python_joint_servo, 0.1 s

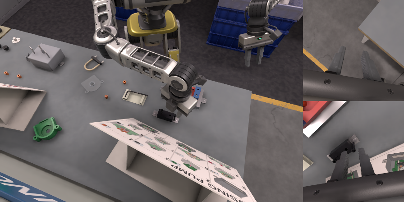R joints 91 2 -81 49 -95 97 -79, 557 -14 79, 0 0 -100, 80 60 0, 22. L joints 68 81 -56 130 -108 92 44, 395 345 101, 40 14 -90, 0 -99 -16, 34. Torso joints 290. Base. Camera 838 -137 673, -50 6 -86, 16 99 -2
right.servo_j([1.585, 0.031, -1.406, 0.861, -1.667, 1.700, -1.385])
right.gripper.move(0.022)
left.servo_j([1.191, 1.419, -0.979, 2.276, -1.881, 1.599, 0.765])
left.gripper.move(0.034)
torso.move(0.290)
base.move(0.000, 0.000, 0.000)

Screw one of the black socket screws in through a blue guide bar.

right.servo_j([1.568, 0.025, -1.418, 0.853, -1.672, 1.688, -1.450])
